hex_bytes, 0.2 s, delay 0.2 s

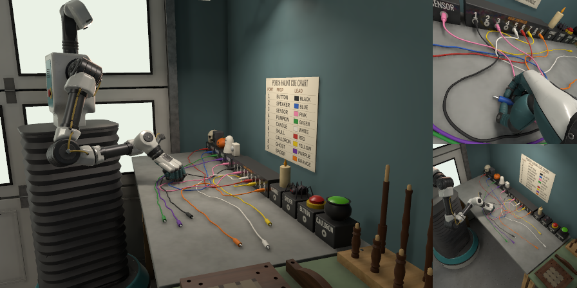R -179 424 1350, 9 97 23, 93 0 -38, 4, tips 18 32 106, 19 58 108, 7 44 74, -10 40 66, -21 39 60. Base. Camera 419, 0 19 98, 100 2 0

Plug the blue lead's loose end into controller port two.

800800800800800800FEF8078307E78137CB7DB8017FE7E58017FE7E58027FF7EB800800800
